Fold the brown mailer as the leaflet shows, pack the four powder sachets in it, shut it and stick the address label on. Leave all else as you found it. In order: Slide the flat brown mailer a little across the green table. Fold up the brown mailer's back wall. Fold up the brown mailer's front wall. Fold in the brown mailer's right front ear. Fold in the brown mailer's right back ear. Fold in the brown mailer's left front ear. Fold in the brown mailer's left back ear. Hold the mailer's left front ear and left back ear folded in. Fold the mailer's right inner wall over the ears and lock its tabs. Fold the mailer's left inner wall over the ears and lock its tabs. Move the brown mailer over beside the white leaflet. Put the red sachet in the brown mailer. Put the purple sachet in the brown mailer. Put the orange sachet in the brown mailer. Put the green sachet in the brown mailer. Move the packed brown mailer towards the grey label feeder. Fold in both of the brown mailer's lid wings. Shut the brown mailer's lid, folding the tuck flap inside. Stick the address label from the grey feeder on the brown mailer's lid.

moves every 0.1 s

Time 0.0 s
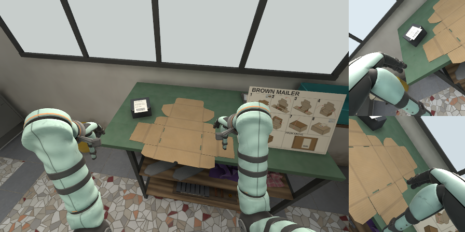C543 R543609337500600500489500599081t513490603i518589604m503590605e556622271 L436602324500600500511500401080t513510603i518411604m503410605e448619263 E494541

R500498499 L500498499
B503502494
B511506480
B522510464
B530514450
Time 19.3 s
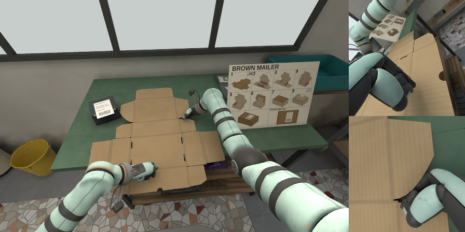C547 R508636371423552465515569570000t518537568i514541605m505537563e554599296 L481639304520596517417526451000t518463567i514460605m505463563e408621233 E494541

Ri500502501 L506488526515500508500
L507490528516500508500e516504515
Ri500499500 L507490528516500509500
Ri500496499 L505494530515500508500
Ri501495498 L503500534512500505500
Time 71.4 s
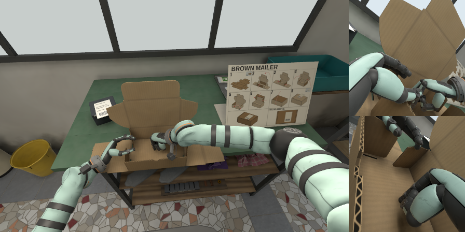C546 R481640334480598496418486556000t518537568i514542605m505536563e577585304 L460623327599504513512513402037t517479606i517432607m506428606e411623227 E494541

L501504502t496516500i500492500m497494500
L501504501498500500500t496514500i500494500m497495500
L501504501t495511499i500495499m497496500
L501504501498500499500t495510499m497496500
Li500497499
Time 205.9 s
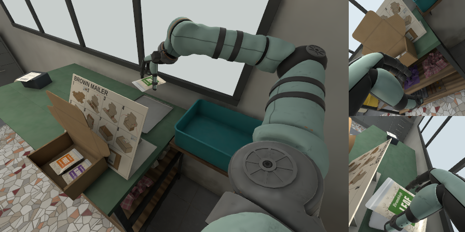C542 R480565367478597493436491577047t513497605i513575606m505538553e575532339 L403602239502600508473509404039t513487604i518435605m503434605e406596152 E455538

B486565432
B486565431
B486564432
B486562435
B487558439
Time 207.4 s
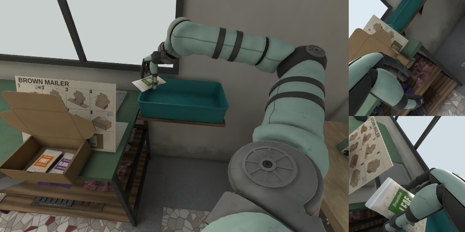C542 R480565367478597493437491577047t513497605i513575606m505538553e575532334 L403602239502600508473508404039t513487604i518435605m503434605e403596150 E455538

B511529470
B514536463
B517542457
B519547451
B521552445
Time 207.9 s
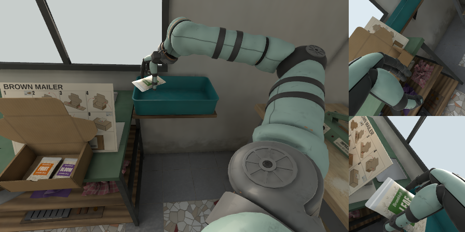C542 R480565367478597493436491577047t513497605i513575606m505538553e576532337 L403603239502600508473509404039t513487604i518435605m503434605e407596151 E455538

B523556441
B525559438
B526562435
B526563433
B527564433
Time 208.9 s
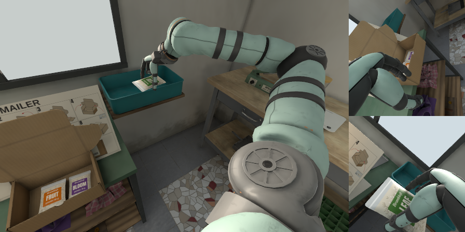C541 R480565367478597493436491577047t513497605i513575606m505538553e578532337 L403603239503600508473509404039t513487604i518435605m503434605e408596151 E455538

B520549448
B518544453
B515538460
B512532467
B509525475
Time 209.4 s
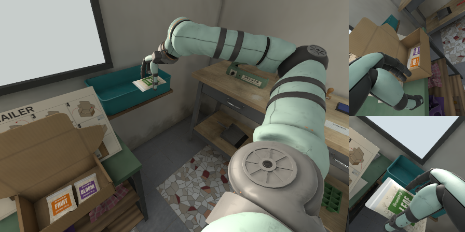C541 R481565367478597493436491577047t513497605i513575606m505538553e578532334 L404603239503600508473509404039t513487604i518435605m503434605e404596152 E455538

B507517482
B504510490
hold
hold
hold
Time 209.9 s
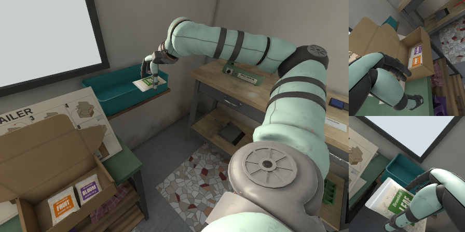C542 R481565367478597493437491577047t513497605i513575606m505538553e577532333 L403603239502600508473509404039t513487604i518435605m503434605e403596151 E455538

R501499499
hold
hold
hold
hold
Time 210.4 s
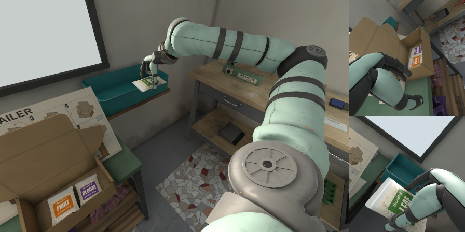C542 R481565367478597493436491577047t513497605i513575606m505538553e577532334 L403603239503600508473509404039t513487604i518435605m503434605e403596151 E455538

hold
E505501
E525505
E557511
E591518
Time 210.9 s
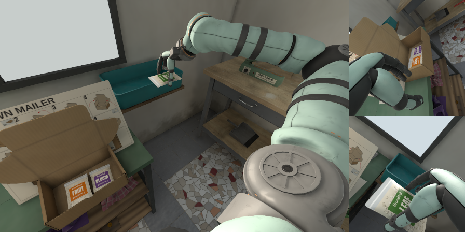C543 R494565368478597495444491582047t513497605i513575606m505538553e587532326 L405602248503600508464509407039t513487604i518435605m503434605e396596161 E461539

E614523
E622524
E613522
E588517
E553511
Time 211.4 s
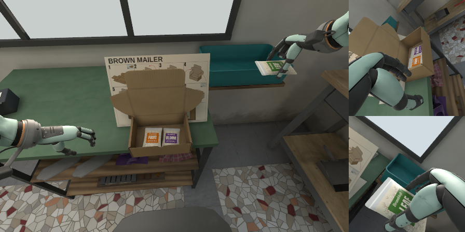C551 R579561346479597510504491600047t513497605i513575606m505538553e628528256 L436599302507600505416509447039t513487604i518435605m503434605e377593237 E497546

hold
hold
hold
hold
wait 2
R483510493500499501500
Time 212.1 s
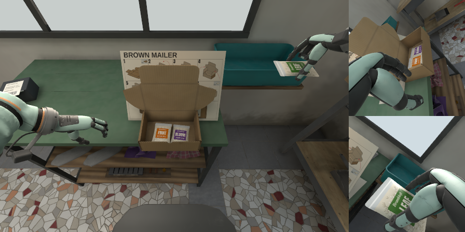C552 R585561341480597511509491599047t513497605i513575606m505538553e630528250 L440599305508600504413509451039t513487604i518435605m503434605e378593243 E500547

R466522487499498501500
R460525485498498501500
R460525485499498502500
R461525485499498502500
R461525485
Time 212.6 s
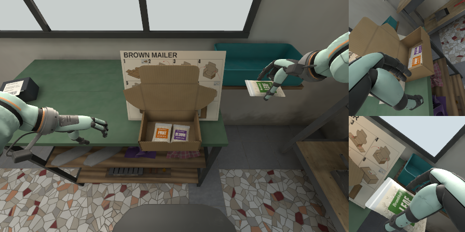C552 R564575334477597508506493600047t513497605i513575606m505538553e629533257 L440599305508600504413509451039t513487604i518435605m503434605e378592244 E500547

R461525485499498502500
R461525486498498502500
R460524489498498502500
R458522494499498502500t499505501
R457522498
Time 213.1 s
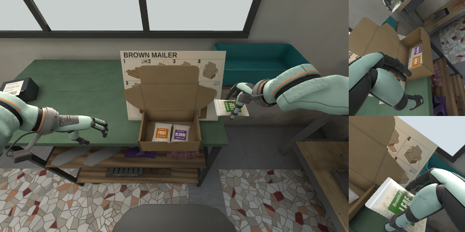C552 R542590328474596504503496600047t513497605i513575606m505538553e622546275 L440599305508600504413509451039t513487604i518435605m503434605e378592244 E500547

R457521501499499501500
R456520502499498502500
R456520503
R456521502500498501500e463522528
R458522502499498502500
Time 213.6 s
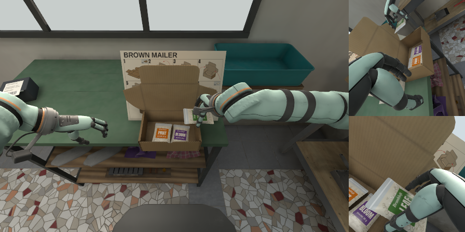C552 R517602330472596502500498600047t512496605i513575606m505538553e604560293 L440599305508600504413509451039t513487604i518435605m503434605e378592243 E500547

R464527504
R472534505
R480537504
R488538502
R496537501
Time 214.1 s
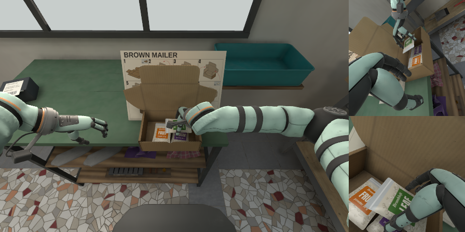C552 R502621332471596501499499600047t512496605i513575606m505538553e590575297 L440599305508600504413509451039t513487604i518435605m503434605e378592243 E500547

R501534500e496518494
R502525499
R502514499
R502506499
Rt501506501i500494500
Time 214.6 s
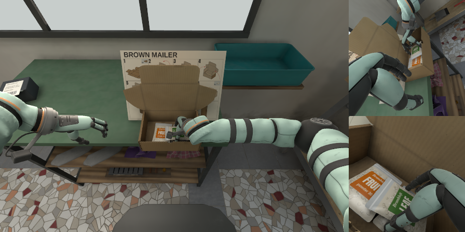C552 R502633332470596501499499600047t512496605i513575606m505538553e588581295 L440599305508600504413509451039t513487604i518435605m503434605e378592243 E500547

hold
hold
hold
hold
hold
R502498499
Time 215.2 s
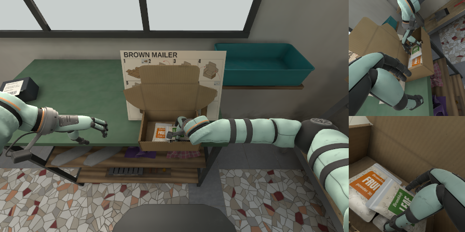C552 R502633332470595501500499600047t513497605i513574606m505538553e588581295 L440599305508600504413509451039t513487604i518435605m503434605e378592243 E500547

hold
hold
hold
Rt500503501i500497500 L505500504500502501500t500499500
Rt500499500i500501500 L509502509500505501500t501490499i500506499m500503499
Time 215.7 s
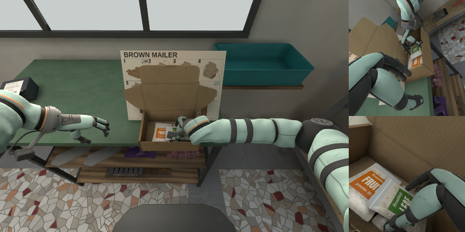C552 R502633332470596501500499600048t513496605i512574606m505538553e589581295 L441599307507600504412508453039t513487604i518435605m503434605e378592245 E500547

L511502510500506501500t500498500i500502500m500502500
R501496500t500499500i500502500 L511502510500506501500t500493500i500504500m500503500
R502481499t500498499i500502500 L511502510500505501500t501482496i500511498m501507499
R504466499t500497499i500505500m500500501 L511502510500505501500t500499500i500501500m501500500
R508458499500499499500t500496499i500511499m500499504 L510502509500506502500t500506501i500497501m500499501
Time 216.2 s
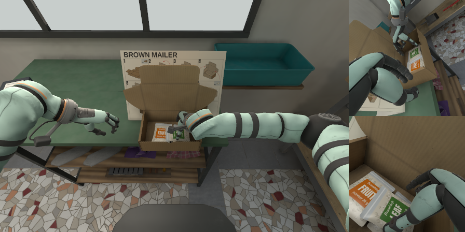C552 R503623332470596501499498600053t513493604i512580606m505538554e590577296 L447601313505600502407506463021t513475603i518443604m504439604e381592255 E500547

R510457499500496499500t500496499i501510498m500499506e512470505 L510502509500506502500t499511502
R512471498501488498500m500499506e517473500 L510502510500505501500
R512487498501479496500i500503499m500500505 L511502510500505501500
R512494498501476495500 L511503510500506501500i500499500
R513495498502475495500m500500502 L510503510500506501500e512504516
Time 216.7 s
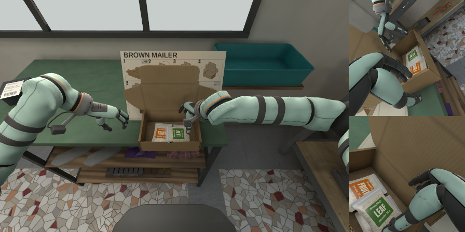C552 R510613332478597495468497595060t513490603i513589604m505537561e599565295 L452604319503600501404503474033t513483604i518438605m503437606e386593264 E500547

R512495498502475495500 L510503509500505501500e513504515
R512495498501475495500m500500501 L511502509500505501500
R512495497501475495500 L511503509500505501500
R511495497502475496500 L510503509501505501500
R510497498503475497500 L510503509501505501500
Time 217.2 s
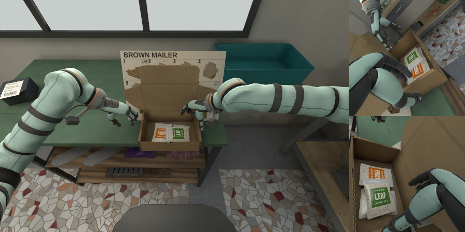C552 R516611330490599491427499569060t513490603i513589604m505536562e605556292 L458606324501600500401501484033t513483604i518438605m503437606e392594272 E500547

R510500500503475498500 L510504509500506501500
R509501500504474498500 L511505508500505501500
R509501500504474498500 L512506507500505500500
R509501500504475498500 L512507506501505500500
R508501499505475498500 L512507505501505500500
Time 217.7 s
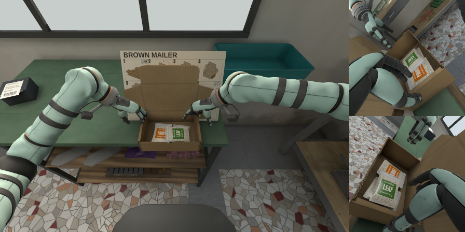C552 R521613331496600495405498532060t513490603i513589604m505536562e607555291 L463610329500600500400500493033t513483604i518438605m503437606e399595277 E500547

R508500499505474498500 L511507505500505500500
R508501499504476498500 L511507505500505500500
R505500499502486499500 L507503503
hold
hold
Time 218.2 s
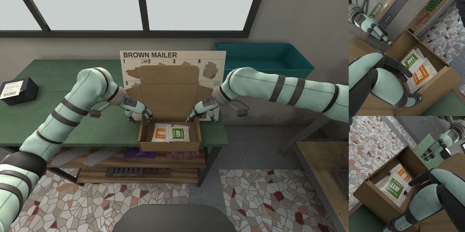C552 R524613331499600500400499500060t513490603i513589604m505536562e606558291 L467613331500600500400500500033t513483604i518438605m503437606e403595280 E500547

hold
hold
L500499499
hold
R499499499
R499499499
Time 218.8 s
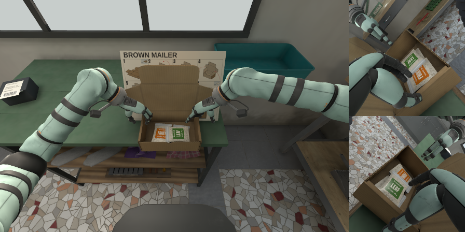C552 R524613331500600500400500500060t513490603i513589604m505536562e606558292 L467613331500600500400500500033t513483604i518438605m503437606e403596280 E500547

R500499499
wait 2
Ri501500500m500500504
Ri503500501m499504519
Ri504500500m498523536
Ri504500500m499544537
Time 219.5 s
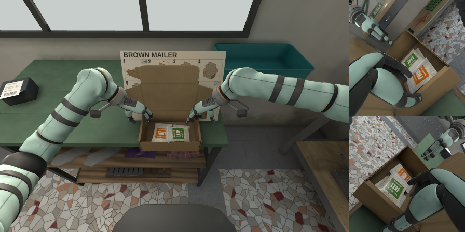C552 R524613331500600500400500500062t513490603i515589604m504540582e606558292 L467613331500600500400500499033t513483604i518438605m503437606e403596280 E500547

Rm499544523
Rm500533507
Rm500517500
hold
R500500499t500502501i500494502m500497500 L500500499m500501500
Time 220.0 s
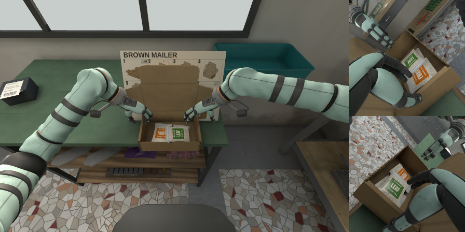C552 R524613331500600500400500500081t513490603i518589604m503589605e606558292 L467613331500600500400500500033t513483604i518438605m503437606e403596280 E500547

R500508499t500504501i500490501 L500508500t500495499i500504499m500503499e506508497
R500516500t500504501i500491501m500495500 L500517500t500499500i500502500m500502500e509512494
R500520500t500505501i500495500m500495500 L500520500t501494499i500504499m500502499e508512493
R500521500i500495500m500495500 L500520500t500501500i500499500m501500500
R500521500t500503500i500495500m500495500 L500520500i500499500m501500500
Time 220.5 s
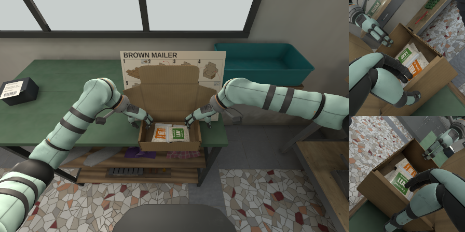C552 R524623332499600500400499500072t513495605i518578605m504581605e604563292 L467623332500600500400500500026t513479604i518441605m504440605e406601277 E500547

R500520499t500503500i500495500m500495500 L500520501t500502501m500500501
R500520499i500495500m500495500 L500520501t500501501
R500518500t499502499i500495500m500495500 L500519500m499500500
R500510500t500503500i500495500m500495500 L500511499
R500503499t500504500i500495500m500495500
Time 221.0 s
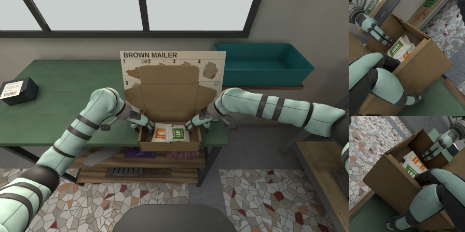C552 R524633332499600500400499500058t513500605i517569605m504573605e602570291 L467633332500600500400500500029t513481605i518440605m503440605e409605274 E500547

Rt500504500i500495500m500495500
Rt500504500i500495500m500495500
Rt500504500i500495500m500495500 Lt500497500i500502500m500503500
R500498499t500504500i500495500m500495500 Lt500494500i500504500m500505500
Rt500504500i500495500m500495500 Lm500505500
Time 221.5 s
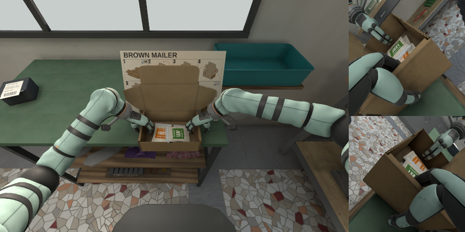C552 R524633332500600500400500500046t513505605i517562605m504566605e602570291 L467633332500600500400500500025t513479605i518441605m503442605e409605274 E500547

Rt500504500i500495500m500495500 Lt500495500i500504500m500505500
Rt500504500i500495500m500495500 Lt500496500i500504500m500505500
Rt500505500i500495500m500495500 Lt500495500i500504500m500505500
Rt500505500i500495500m500495500 Lt500495500i500504500m500505500
Rt500505500i500495500m500495500 Lt500495500i500504500m500505500
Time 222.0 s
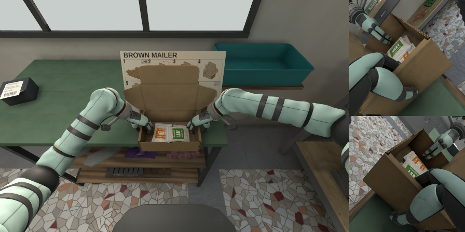C552 R524633332500600500400500500031t513512605i517554605m504558605e602570291 L467633332500600500400500500010t513472605i518448605m503450606e409605274 E500547

Rt500506500i500495500m500495500 Li500504500m500505500
Rt500506500i500495500m500495500 Lt500500499i500504500m500501499
Rt500506500i500495500m500495500 Lt500500499i500504500
Rt500506500i500499500m500495500 Li500504500
Rt500506500m500495500 Lt501490497i500504498m501505498
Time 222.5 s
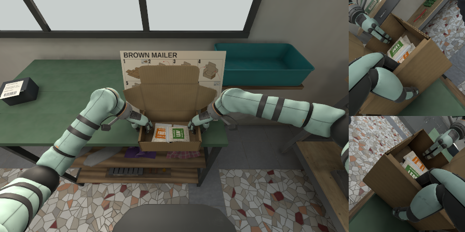C552 R524633332499600500400499500018t513520605i517550606m504551606e602570291 L467633332500600500400500500008t513472604i518452606m503451605e409605274 E500547

Rt500506500m500494500 Lt503474489i499514493m501510496
Rt500506499i500500499m500500499 Lt505462478i498522487m501514493
Rt499506500 Lt506461475i498525485m501515492
Rt499506500m500501499 Lt506463476
Li498524486
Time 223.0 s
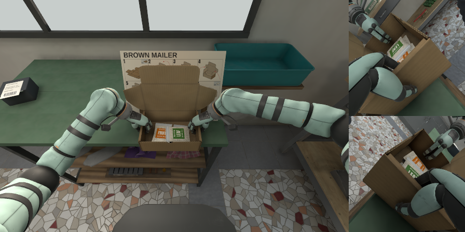C552 R524633332500600500400500500009t512529605i517551605m504551605e602570291 L467633332500600500400500500003t512468604i518453604m500453605e409605274 E500547

Rt500506500i500501500
Rt501508497i500496499m500497499
Rt503523489i499486494m500492496
Rt505535478i499476488m500486493
Rt506537475i499475486m500486492
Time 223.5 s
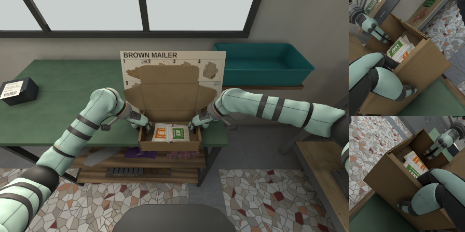C552 R524633332500600500400500500003t512533604i517549604m502549604e602570291 L467633332500600500400500500003t512468604i517453604m500453605e409605274 E500547

Rt506536476m501486493
Ri499476487
hold
hold
R500494499 L501495499
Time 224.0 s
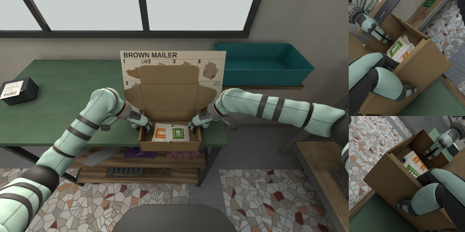C552 R524633332499600500400499500003t513533604i518549604m503549604e602570291 L467633332500600500400500500003t512468604i517453604m500453605e409605274 E500547

R499490498 L500490498
R498488494 L499488495
R498488489 L499488490
R497488484 L498488485500500500500e493501494
R497489481 L497489482
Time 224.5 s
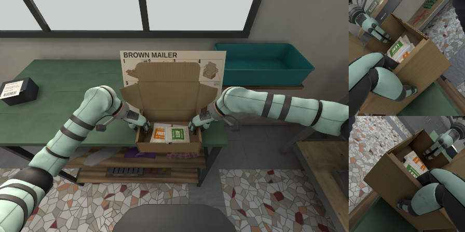C552 R523627327500600500400500500003t513533604i518549604m503549605e605566290 L466627328500600500400500500003t512468604i517453604m500453605e406604273 E500547

R497491483 L497491483
R497493488 L498493487500501500500
R498496493 L499496493
hold
Lt506463476i499524486m504515492
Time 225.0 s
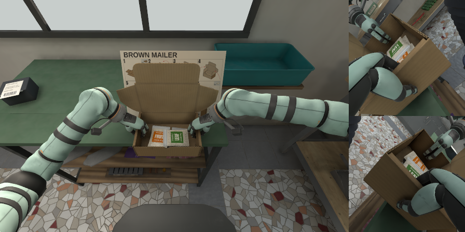C552 R522625323500600500400500500003t513533604i518549604m503549605e607565289 L466625323500600500400500501003t512468604i517453604m500453605e403604270 E500547

hold
hold
B500505500
B501513500
B502521500
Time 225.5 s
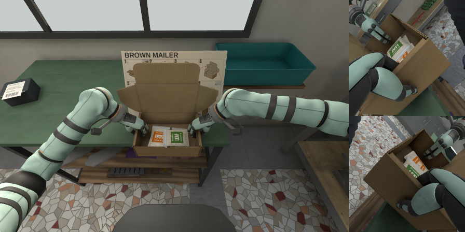C552 R521626323499600500400499500003t513533604i518549604m503549605e606565289 L465625324499600500400499501003t512468604i517453604m502453605e402604271 E500547

B502529500
B502538500
L498499498 B503545500
B504551500
B504557500
